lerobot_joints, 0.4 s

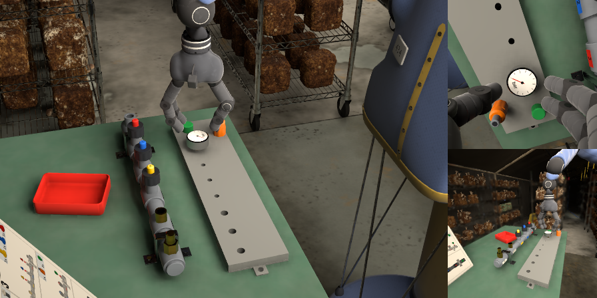R joints 132 30 -126 130 -58 19 -154, 577 -124 69, 0 0 -100, 93 -38 0, 54, tips 0 -38 176, 15 38 178, -15 38 178. Torso joints 572. Camera 832 1075 862, -21 -79 -58, -97 25 1
{"j1.pos": 131.8, "j2.pos": 30.4, "j3.pos": -126.1, "j4.pos": 130.4, "j5.pos": -57.9, "j6.pos": 18.8, "j7.pos": -153.6, "grip.pos": 35, "thumb_x.pos": 0.0, "thumb_y.pos": -38.3, "thumb_z.pos": 176.0, "index_x.pos": 15.2, "index_y.pos": 38.2, "index_z.pos": 177.8, "middle_x.pos": -15.2, "middle_y.pos": 37.7, "middle_z.pos": 177.9, "t1.pos": 572.0}

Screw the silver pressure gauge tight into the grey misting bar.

{"j1.pos": 131.3, "j2.pos": 30.2, "j3.pos": -126.2, "j4.pos": 130.3, "j5.pos": -57.8, "j6.pos": 18.4, "j7.pos": -153.3, "grip.pos": 35, "thumb_x.pos": 0.0, "thumb_y.pos": -38.4, "thumb_z.pos": 176.0, "index_x.pos": 15.2, "index_y.pos": 38.8, "index_z.pos": 177.9, "middle_x.pos": -15.2, "middle_y.pos": 37.8, "middle_z.pos": 177.9, "t1.pos": 571.8}
